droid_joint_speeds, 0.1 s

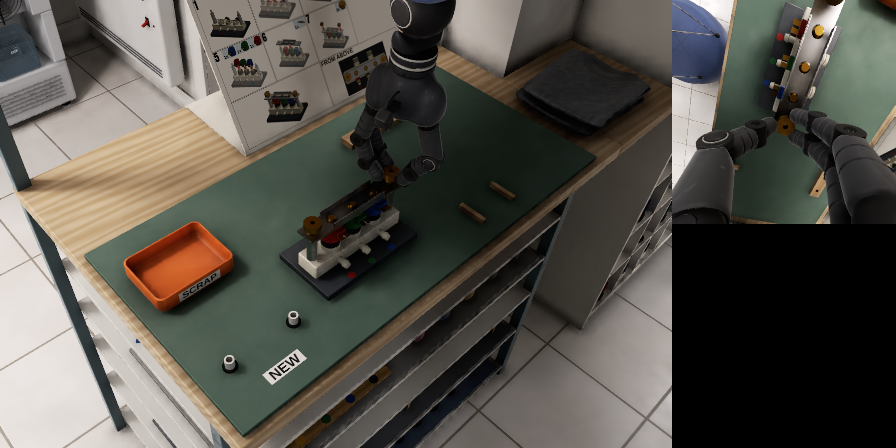R joints 118 29 -113 112 -72 16 160, 714 -96 129, 4 1 -100, 98 18 4, 14, tips 0 -20 176, 15 17 178, -15 16 178. Torso joints 605. Base. Camera 297 534 785, 44 -54 -72, -75 -66 4

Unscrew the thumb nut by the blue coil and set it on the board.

[0.05, 0.03, -0.07, 0.02, 0.10, 0.04, -1.28, 1.00, 0.000, -0.013, 0.009, 0.000, -0.010, 0.005, 0.000, 0.009, 0.007, 0.000, 0.000, 0.000, 0.00]
